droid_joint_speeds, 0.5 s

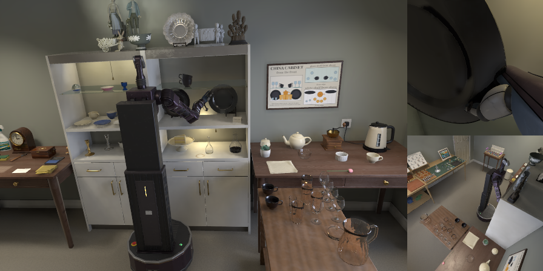R joints 38 27 -17 62 -91 -44 -21, 642 -440 1274, 12 -69 71, 98 -4 -20, 0, tips 14 34 104, 18 46 106, 3 43 106, -10 40 100, -23 40 92. Torso joints 870. Base. Camera -1801 -606 1790, 93 10 -35, 9 -99 -6

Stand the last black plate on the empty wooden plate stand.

[0.09, 0.15, -0.06, -0.26, -0.10, 0.06, 0.35, 1.00, 0.000, 0.000, 0.000, 0.000, 0.000, 0.000, 0.000, 0.000, 0.000, 0.000, 0.000, 0.000, 0.000, 0.000, 0.000, 0.000, 0.000, 0.000, 0.000]
